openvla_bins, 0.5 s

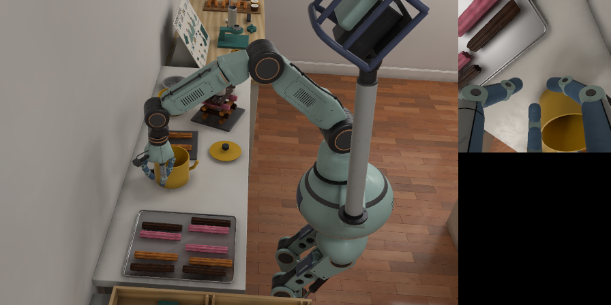R -224 80 1573, -4 78 62, -34 -60 73, 37, tips 0 -26 146, 23 13 147, -23 13 146. Base. Camera 2036, 5 -78 -63

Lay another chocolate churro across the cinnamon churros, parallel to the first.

133 198 95 125 180 170 67 128 128 128 128 128 128 128 128 128 128 128 128
